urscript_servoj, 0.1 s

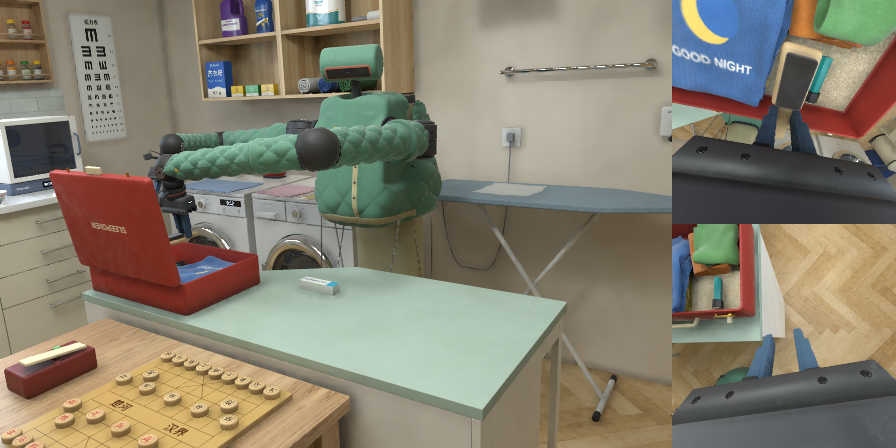R joints 110 103 -105 134 78 -68 22, 546 -543 999, 49 9 -86, 18 -98 0, 27. L joints 95 4 -97 88 103 -84 83, 677 -254 942, -15 0 -99, 0 -100 0, 19. Torso joints 621. Base. Camera 1809 1148 1375, -78 -57 -24, -58 81 -5
servoj([1.9111, 1.8032, -1.8273, 2.3302, 1.3679, -1.1823, 0.3875]) # right
rq_move(191) # right
servoj([1.6499, 0.0649, -1.6950, 1.5408, 1.7933, -1.4684, 1.4550]) # left
rq_move(211) # left
set_torso([0.621])
set_base([0.000, 0.000, 0.0000])

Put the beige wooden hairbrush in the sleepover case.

servoj([1.6411, 0.0522, -1.6992, 1.5282, 1.7843, -1.4616, 1.4546]) # left
rq_move(254) # left
set_base([0.000, 0.000, -0.0003])
